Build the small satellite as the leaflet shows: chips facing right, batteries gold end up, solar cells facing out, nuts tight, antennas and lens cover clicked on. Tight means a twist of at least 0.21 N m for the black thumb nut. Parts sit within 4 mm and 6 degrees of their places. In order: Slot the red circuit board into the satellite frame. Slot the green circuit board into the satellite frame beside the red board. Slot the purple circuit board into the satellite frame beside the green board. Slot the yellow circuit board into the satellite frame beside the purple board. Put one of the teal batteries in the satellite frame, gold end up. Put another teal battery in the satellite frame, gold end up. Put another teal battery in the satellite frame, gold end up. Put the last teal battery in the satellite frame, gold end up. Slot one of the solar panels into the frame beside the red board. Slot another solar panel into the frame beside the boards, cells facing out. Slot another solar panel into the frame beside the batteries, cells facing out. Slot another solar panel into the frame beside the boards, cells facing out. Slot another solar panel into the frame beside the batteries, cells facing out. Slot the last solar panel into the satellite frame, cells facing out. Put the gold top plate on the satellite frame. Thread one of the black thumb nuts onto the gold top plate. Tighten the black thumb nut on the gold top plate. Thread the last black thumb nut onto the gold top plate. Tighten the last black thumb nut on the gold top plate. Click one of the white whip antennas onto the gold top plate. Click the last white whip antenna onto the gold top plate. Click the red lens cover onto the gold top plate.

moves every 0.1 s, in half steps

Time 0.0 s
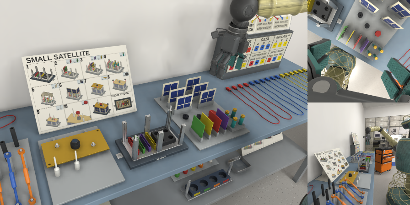C535 R574610458501600500573500569112e693537463

hold
B501500506
B503500521
R496500498 B505500539
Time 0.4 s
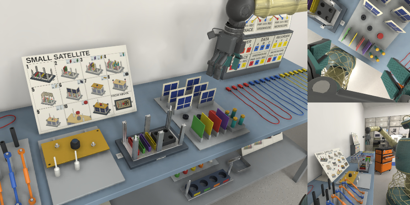C535 R568610455500600500569500572112e688537465

B506500551
R496500498 B506500553
B506500546
B504500532
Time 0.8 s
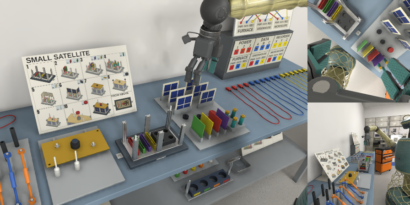C535 R546610443501600500558500581112e664537470

B502500515
R506498501
hold
R500500500
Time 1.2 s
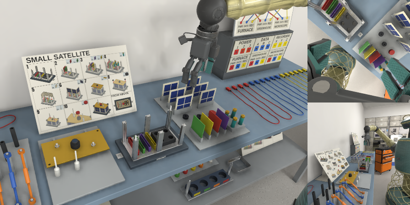C535 R544610442501600500557500582112e660537471

hold
hold
hold
hold
hold
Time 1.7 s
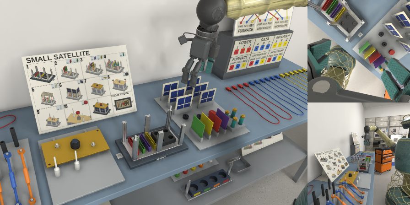C535 R544610442501600500557500582112e660537471

hold
R500492500e500492500
R500482500e500482500
R499470498e500470500
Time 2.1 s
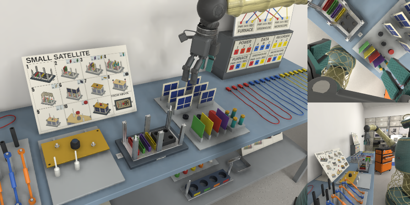C535 R544607443501600500557500582112e660535471

R501460497e500462500
R499450498e501456497
R500450500e501456497
R500452500e502458499
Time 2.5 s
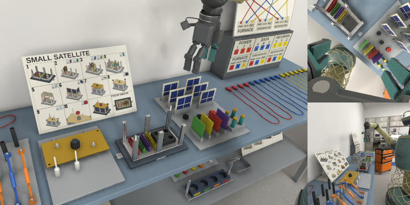C535 R544597442501600500557500582112e660526471

R499456498e500458500
R499460498e500458500
R499460498e500458500
R500458500e500458500
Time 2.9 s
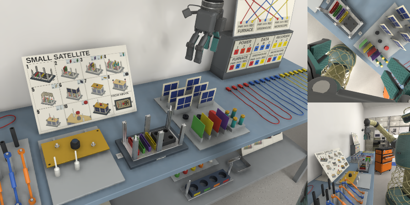C535 R544587442501600500557500582112e660517471

R500458500e500458500
R502458499e500458500
R501460497e500458500
R499458498e500458500
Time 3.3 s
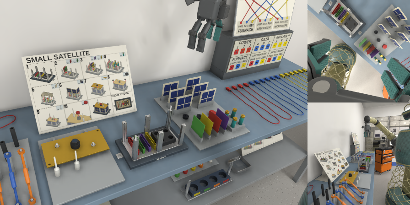C535 R544579442501600500557500582112e660508471

R499458498e500460500
R500460500e500460500
R500462500e500460500
R499462498e500460500
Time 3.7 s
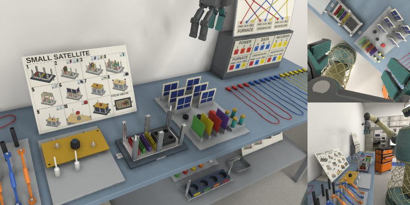C535 R544569442501600500557500582112e660499471

R499466498e499464503
R500476500e498468504
R500488500e499482503
hold
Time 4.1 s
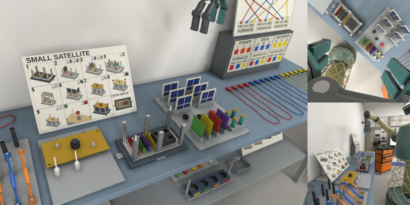C535 R544565442501600500557500582112e660492471

hold
hold
hold
R508520502500504500460
R519546507500508500460
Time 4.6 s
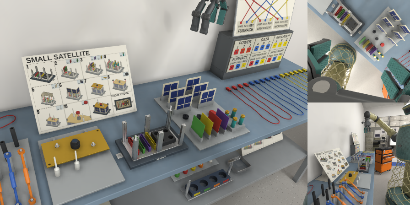C535 R545567443501600500558500581108e660493471

R529568512500512500460e519520519
R536582515500516500460e522526524
R538590516500516500460e524526523
R538590516500516500468e521526522
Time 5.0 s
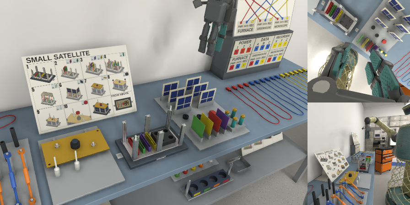C535 R552585446501600500567500575031e665498476

R537590514500516500500e518526521
R538592516500518500500e518528521
R538592516500518500500e516528521
R538590516501516502500e514528522
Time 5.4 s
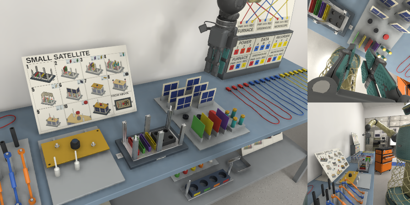C535 R561605449501600500576500565024e668504481

R540590515501516502500e513528520
R540592515500518500500e507528519
R537592514500516500500e503530519
R536590515500516500500e500530519
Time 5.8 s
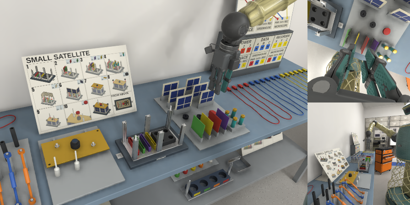C535 R570626453500600500583500555024e670510485

R532586513500514500500e496530519
R525580510501510502500e489528516
R518568505502508499500e481524515
R511552502
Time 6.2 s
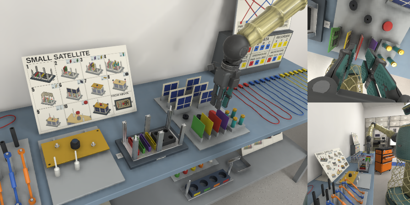C535 R576644455500600500588500547024e668517489

R504528500
R501508497501500502500
hold
hold
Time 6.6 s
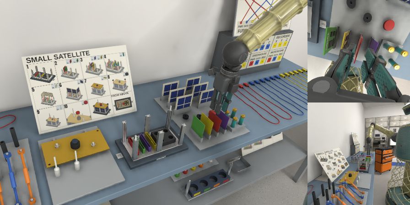C535 R576648455500600500588500547024e666518490

hold
hold
hold
R498498501
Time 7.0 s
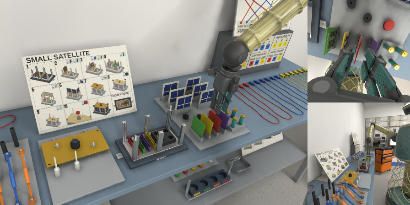C535 R576648455500600500588500547024e666518490

hold
R499500498
hold
hold
R499514498
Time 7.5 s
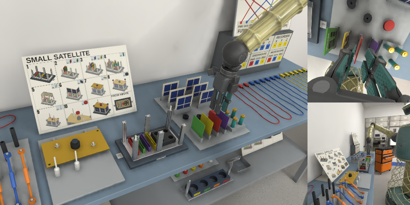C535 R576648455500600500588500547024e666518490

R499530498
R499538498
R499538498e479520511
R501534497e483520511
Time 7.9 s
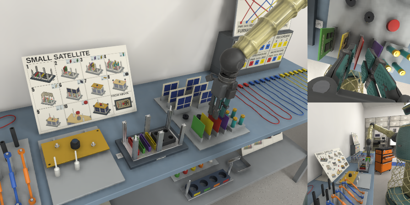C535 R576655455500600500588500547024e661521492

R501526497498500501500
R499512498
R499502498
hold
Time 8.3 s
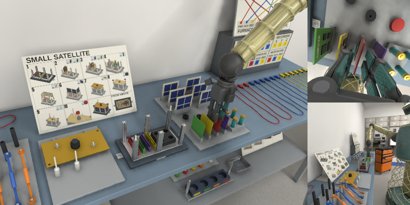C535 R576659455500600500588500547024e659523492

R499500498500500500476
hold
hold
hold
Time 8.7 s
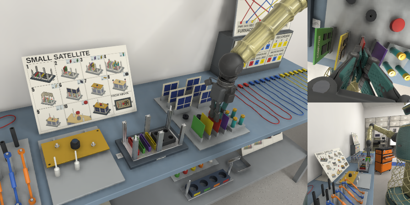C535 R576659455500600500588500547002e659523492

hold
hold
R500488500
R500468500
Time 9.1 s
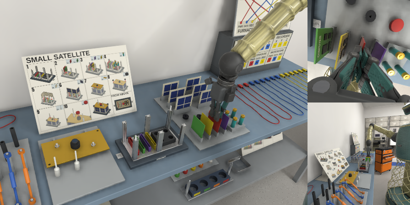C535 R576657455500600500588500547002e659522492

R501450497
R501438497e535476487
R499424498e543476485
R496410498e545472481
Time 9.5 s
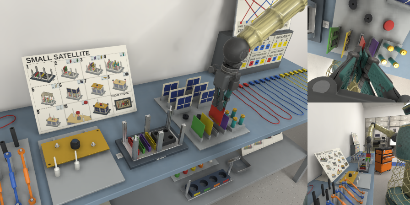C535 R576642455499600500588501547002e668517489

R480408491e521466477
R451422479e476462477
R425448467e431464477
R409478461e401470478
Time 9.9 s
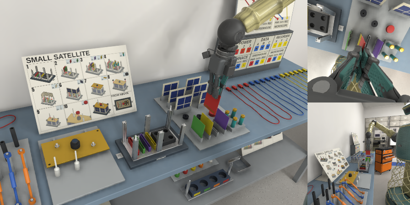C535 R564628450500600500588500547002e664509484

R402494458500500500500e389480478
R402500458e391490477
R404500457e397494475
R402500458e400498473
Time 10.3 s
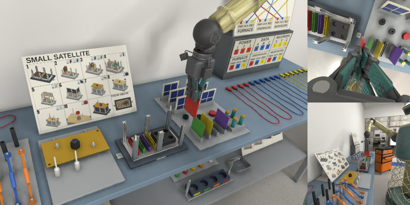C535 R545628442501600500588499547002e639505479

R402500458e401502471
R402502458e405506470
R402500458e408510466
R402500458e411512464
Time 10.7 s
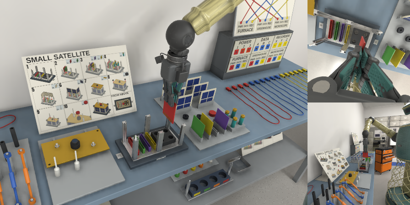C535 R521628432501600500588499547002e617506472

R402500458e415516464
R403502460e417520463
R410514462e418526464
R421536465e420534468
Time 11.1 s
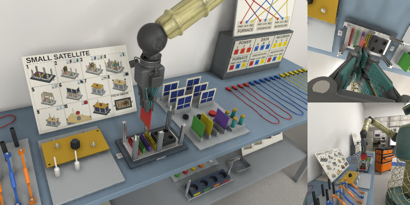C535 R500630423501600500588499547002e598511464

R442560475e433540476
R469578489e450544489
R490576499e466538498
R499562503e477528501
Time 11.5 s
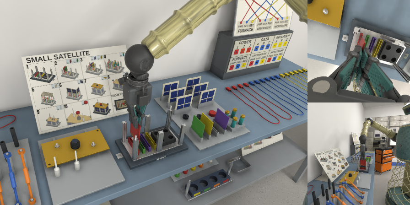C535 R494645420501600500588500547002e586520460

R501538502e487518501
R502516499
hold
hold
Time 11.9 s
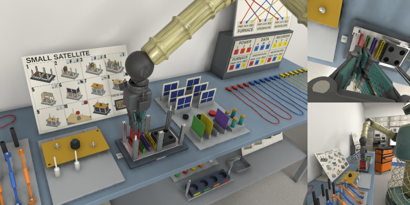C535 R494649420500600500588500547002e584522460

hold
R498508501
R497516502499502498500
R497522499
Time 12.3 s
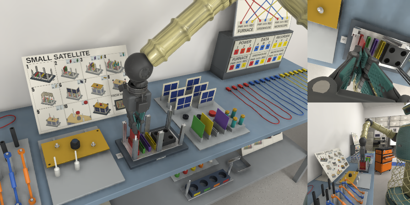C535 R494651421501600499589500546002e583523460

R499524498
R502524499
R502522499
R500514500e494512502
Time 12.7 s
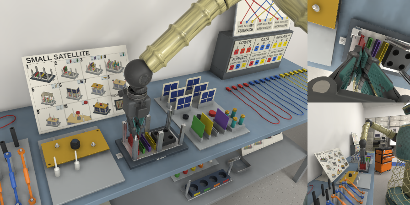C535 R494656420500600500589500546002e581525460

R500504500502500499500e497508502
Re498504501
hold
R501504502500500500510
R500504500500500500508
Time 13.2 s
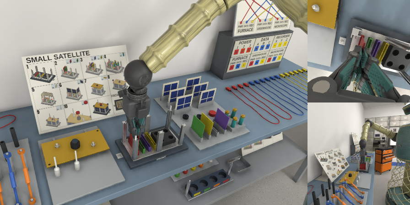C535 R494656420500600500588500547002e581526460

hold
hold
R500492500
R500470500
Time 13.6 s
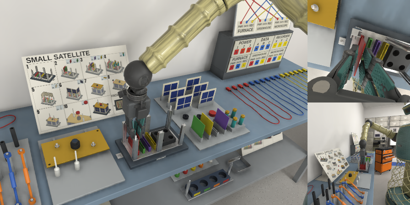C535 R494656421501600500589499547014e581526460

R507450503
R532444513e544464517
R560450524e564462530
R580470532e572464535
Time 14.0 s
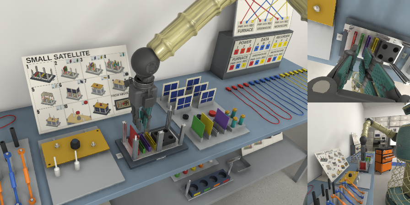C535 R499647422500600500589500546014e590518463

R592488536500500500510e575472536
R595498537e576478537
R595500537e577480536
R593500538e576482534
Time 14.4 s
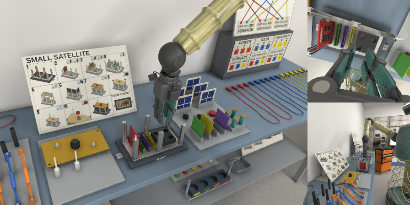C535 R521644431500600500589500547024e607512471

R593500538e580486532
R593500538e583488530
R595502537e584490527
R589504536e581494527
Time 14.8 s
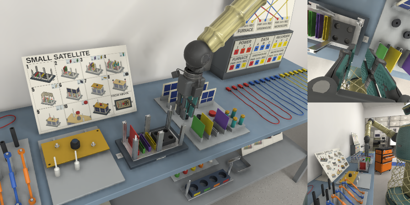C535 R542644440499600500589500547024e626509478

R582508533e574498524
R564516526e555502520
R544520517
R523514509
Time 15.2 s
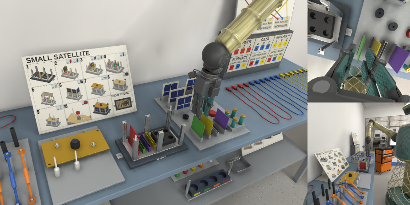C535 R557647445500600500589500547024e639510482

hold
hold
hold
R499516498
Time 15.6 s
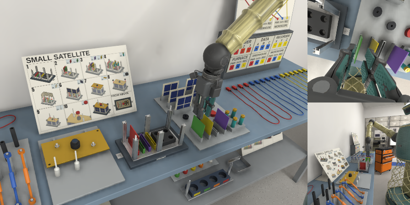C535 R558648446500600500589500547024e639510482

R499532498
R497540499e475518506
R497538499e478520507
R499532498e479516504
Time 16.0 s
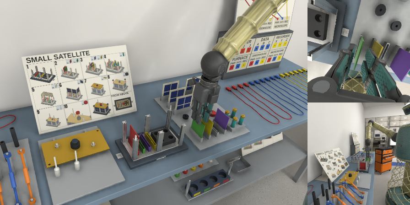C535 R557656446500600500589500546024e634513483

R501524497e483512504
R501514497e491506501
hold
hold
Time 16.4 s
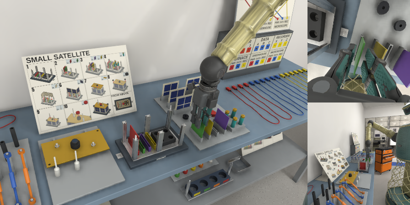C535 R557659445500600500589500546024e632515483

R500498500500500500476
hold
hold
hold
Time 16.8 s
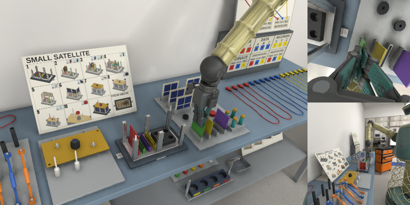C535 R557659445500600500589500546002e632515483

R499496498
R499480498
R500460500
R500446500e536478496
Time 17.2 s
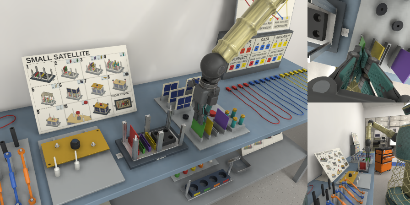C535 R557655445500600500589500546003e634513483

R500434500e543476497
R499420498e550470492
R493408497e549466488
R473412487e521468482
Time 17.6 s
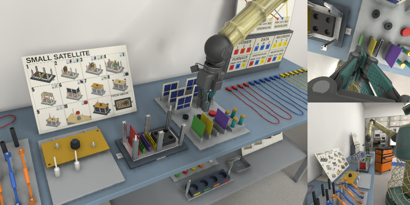C535 R557638445500600500589500546000e645506481

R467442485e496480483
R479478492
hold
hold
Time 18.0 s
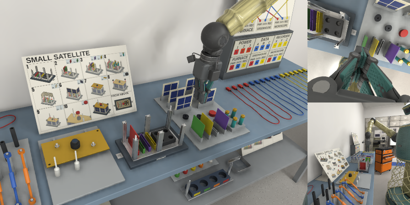C535 R552630444500600500589500546000e644504479

hold
hold
R507522503500500500524
R516546506
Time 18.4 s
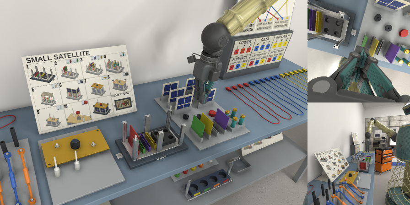C535 R553632444500600500589500546000e644504479

R521560508e488522515
R520562506e486526516
R515556505e483522511
R507542503e483516506
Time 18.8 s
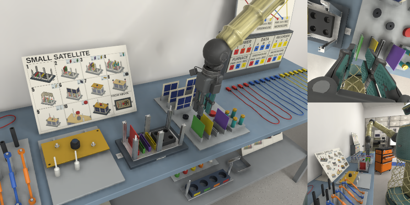C535 R557645445500600500589500547024e640509482

R503522501
hold
hold
hold
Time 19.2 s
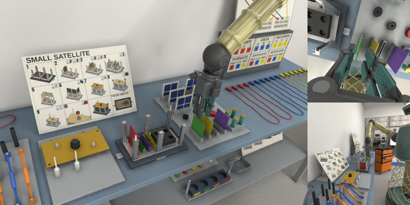C535 R557648446500600500589500546024e639510482

R499522498
R499546498500498500500
R497554499e467524507
R497544499501500502500e474522507
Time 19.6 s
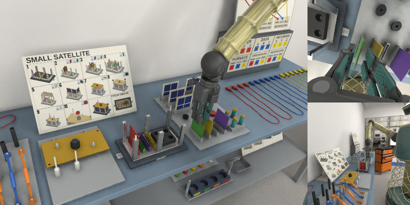C535 R557656446500600500588500547024e634513483

R502524499
hold
hold
R499500498500500500476
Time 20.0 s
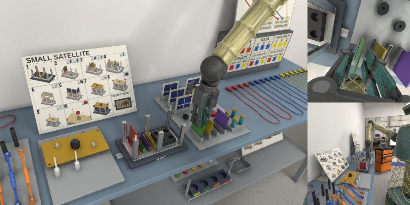C535 R557659445500600500588500547024e632515483

hold
hold
hold
R500496500
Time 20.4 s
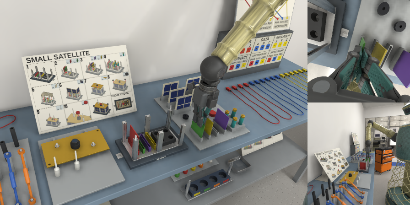C535 R557659445500600500588500547002e631515483

R500480500
R500460500
R499444498e537476495
R499434498e542476495
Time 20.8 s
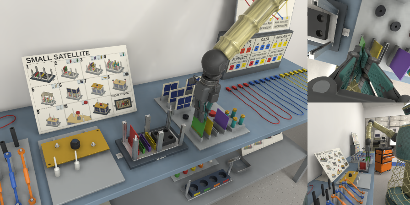C535 R557653446500600500588500547002e637511482

R499418498e551468491
R493406497e549466488
R474410488e521470482
R448426478e485474476
